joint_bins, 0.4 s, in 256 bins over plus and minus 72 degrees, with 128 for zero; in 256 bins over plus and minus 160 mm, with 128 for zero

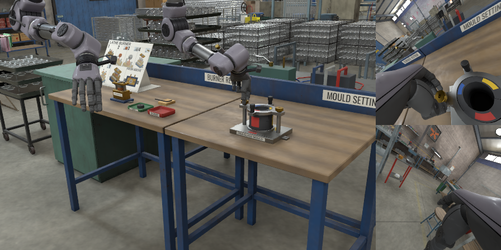R joints -42 12 130 150 45 -130, 282 -264 242, 26 -14 -95, 87 -40 30, 96, tips 15 -12 123, 26 105 124, 5 106 125, -16 106 122, -40 102 103. L joints -13 2 86 -28 -96 127, 243 386 126, 0 0 -100, 57 -82 0, 26, tips 15 -26 124, 22 -67 126, 5 -67 125, -11 -40 66, -27 -38 60. Torso joints 727. Base. Camera 1282 -689 552, -75 57 -33, 61 79 -4

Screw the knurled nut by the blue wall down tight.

128 128 128 128 128 128 255 128 128 128 128 128 128 128 128 128 128 128 128 128 128 128 115 127 135 114 156 95 19 129 112 123 128 135 125 128 135 125 128 128 127 128 128 127 128 128 128 128
